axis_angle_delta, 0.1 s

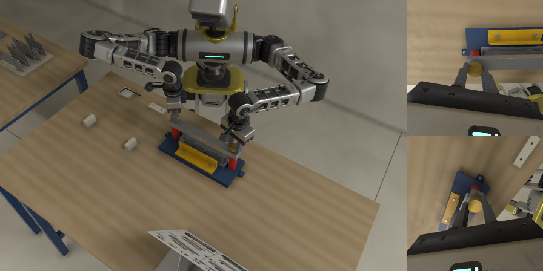R 326 -136 146, 0 0 -100, -99 -16 0, 30. L 456 90 145, 0 0 -100, -70 -72 0, 30. Base. Camera 1222 12 1119, -64 -3 -77, -6 100 1

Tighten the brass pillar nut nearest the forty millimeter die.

right position: 0.0 0.0 0.0; rotation: 0.01 0.01 -1.00 2.2; gripper: 2.0
left position: 0.0 0.0 0.0; rotation: 0.00 0.00 -1.00 2.4; gripper: 0.0
base: 0.0 0.0 0.0
